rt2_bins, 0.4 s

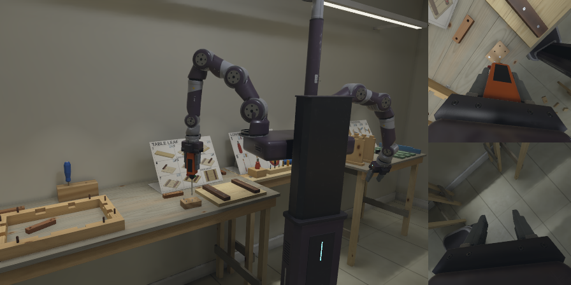R 142 -630 897, 45 -12 -88, -26 -96 0, 55. L 242 413 1027, 2 0 -100, -72 -70 -1, 46. Base. Camera -1053 763 1414, 92 -33 -20, -33 -94 2

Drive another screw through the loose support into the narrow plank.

0 128 128 128 128 128 128 105 133 113 157 127 128 121 156 128 128 128
